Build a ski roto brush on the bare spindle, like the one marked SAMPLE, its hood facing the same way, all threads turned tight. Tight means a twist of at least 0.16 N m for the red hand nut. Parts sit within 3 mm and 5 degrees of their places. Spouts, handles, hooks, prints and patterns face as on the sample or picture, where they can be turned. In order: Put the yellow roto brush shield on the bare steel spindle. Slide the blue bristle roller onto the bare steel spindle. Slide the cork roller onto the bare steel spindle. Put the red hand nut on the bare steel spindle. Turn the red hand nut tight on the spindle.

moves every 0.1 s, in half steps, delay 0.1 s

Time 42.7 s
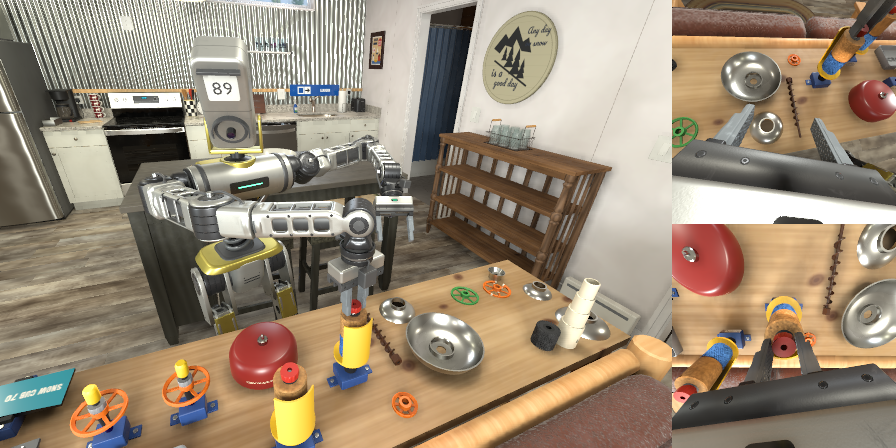C527 R513618380500600500581500558031e442569390 L546612446504571430400500495079e533572556

R500500498500568500500
R500500498500594500500
R500500498500606500500
R500500498500608500500
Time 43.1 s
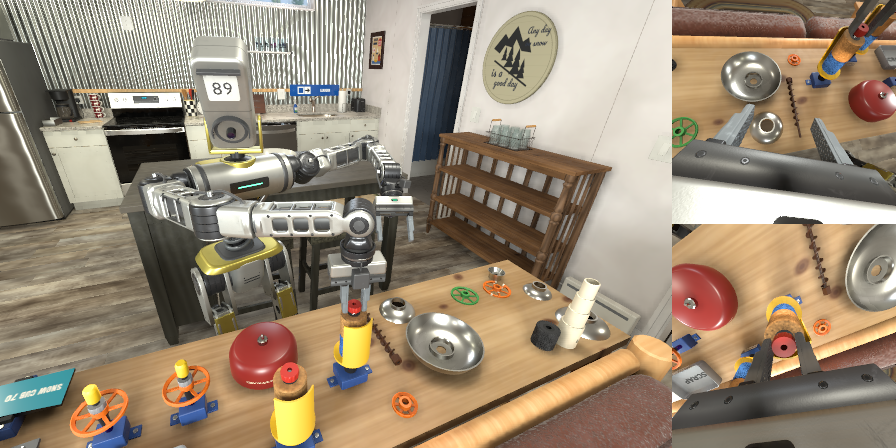C527 R513618380500600500600500507031e442569390 L546613446504571430400500495079e533572556

R500500498500610500500
R500500498500610500500
R500500498500610500500
R500500498500610500500
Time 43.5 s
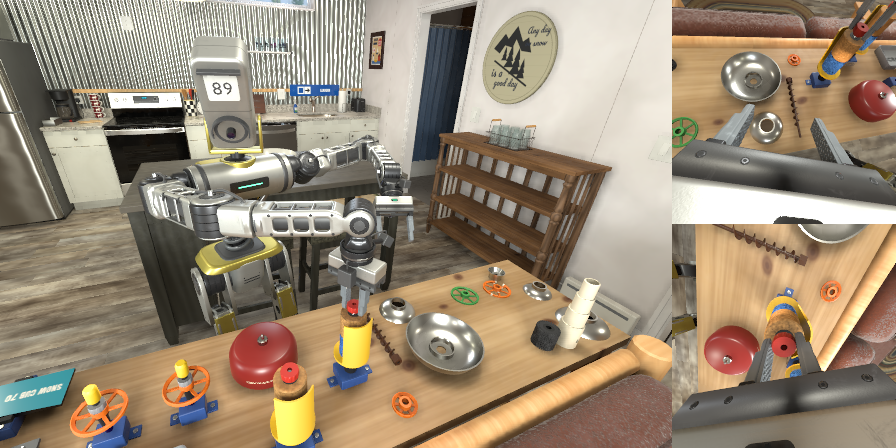C527 R513618380500600500574500433031e442569391 L546612446504571430400500495079e533572556

R500500498500610500500
R500500498500608500500
R500500498500608500500
R500500498500610500500
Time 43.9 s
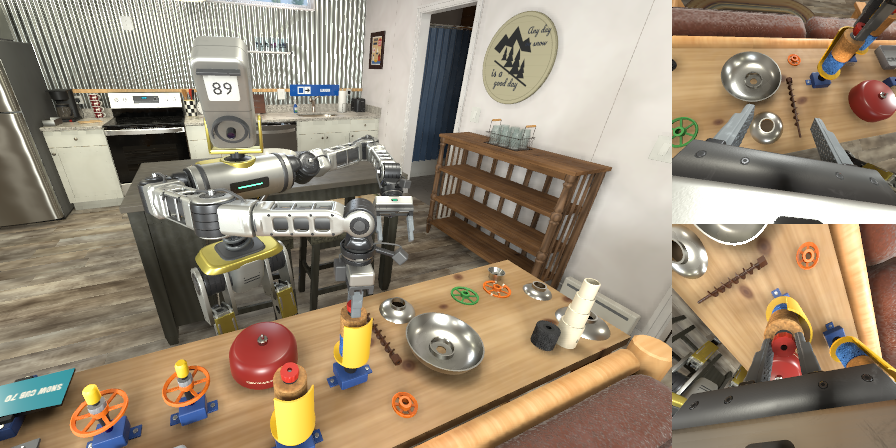C527 R513618380500600500493500400031e442569391 L546612446504571430400500495079e533572556

R500500498500610500500
R500500498500610500500e500490502
R500500498500610500500
R500500498500610500500
